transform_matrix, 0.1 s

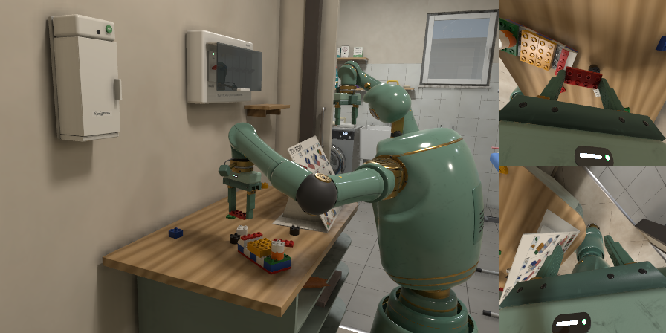R 431 -273 1143, -1 0 -100, -49 -87 0, 77. L 454 470 930, 1 1 -100, 98 -21 1, 63. Base. Camera -151 1340 1276, 54 -82 -20, -83 -56 2
right matrix: 0.870 -0.493 -0.006 0.431 -0.493 -0.870 0.000 -0.273 -0.005 0.003 -1.000 1.143; gripper: 0.077
left matrix: 0.211 0.977 0.008 0.454 0.977 -0.211 0.010 0.470 0.012 0.005 -1.000 0.930; gripper: 0.063
base: 0.000 0.000 0.000

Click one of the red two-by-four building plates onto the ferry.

right matrix: 0.870 -0.493 -0.005 0.431 -0.493 -0.870 -0.001 -0.273 -0.004 0.004 -1.000 1.143
left matrix: 0.287 0.958 0.000 0.401 0.958 -0.287 0.007 0.479 0.006 -0.002 -1.000 0.935; gripper: 0.053
